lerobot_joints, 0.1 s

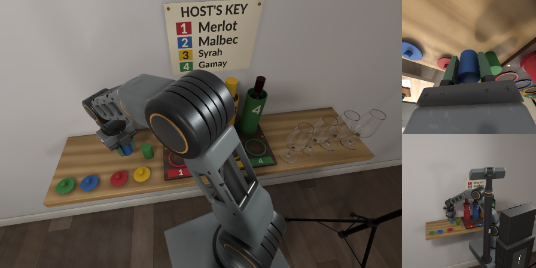R joints -32 24 98 0 58 4, 453 247 69, 0 0 -100, 47 -88 0, 36. Torso joints 369. Base. Camera 12 139 592, 59 -23 -77, -36 -93 0
{"j1.pos": -32.3, "j2.pos": 23.7, "j3.pos": 98.2, "j4.pos": -0.2, "j5.pos": 58.0, "j6.pos": 4.0, "grip.pos": 38, "t1.pos": 368.7, "forward.pos": 0.0, "left.pos": 0.0, "turn_left.pos": 0.0}

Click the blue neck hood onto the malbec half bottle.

{"j1.pos": -30.6, "j2.pos": 18.2, "j3.pos": 97.6, "j4.pos": 0.1, "j5.pos": 63.8, "j6.pos": 3.7, "grip.pos": 0, "t1.pos": 368.8, "forward.pos": 0.0, "left.pos": 0.0, "turn_left.pos": 0.0}
